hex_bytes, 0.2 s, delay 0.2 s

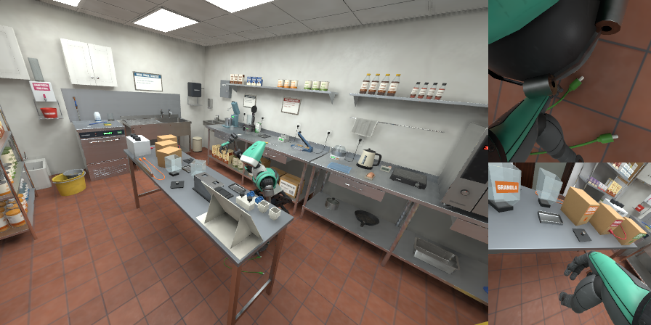R -164 685 1876, 2 99 -14, -99 0 -10, 31, tips 15 24 124, 24 70 125, 6 70 125, -10 40 66, -21 39 60. L 279 1592 1322, 14 68 -72, 12 -73 -67, 96, tips 15 36 106, 21 -129 107, 4 -130 108, -12 -131 104, -31 -125 83. Base. Camera 1679, 4 38 92, 100 -9 0

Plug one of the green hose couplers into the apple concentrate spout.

800800800800800800AC780080080080080080080080080080080080080080080080080080080080080000080080080080080080080080080080080080080080080089C79F88A
